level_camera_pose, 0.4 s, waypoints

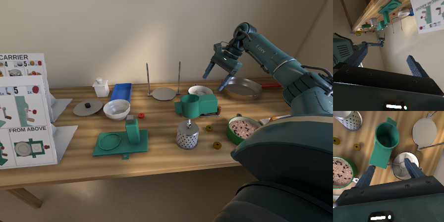R 206 310 589, -39 92 -3, -54 -21 81, 85. L -425 172 -10, 60 23 77, -66 -41 63, 110. Base. Head -36 39. Camera 466, 0 63 78, 100 0 0
R551577397461592497446479581085 L394543247560523577434459563110 B500500500 E500500

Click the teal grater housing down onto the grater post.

R558582394444582489478497597085
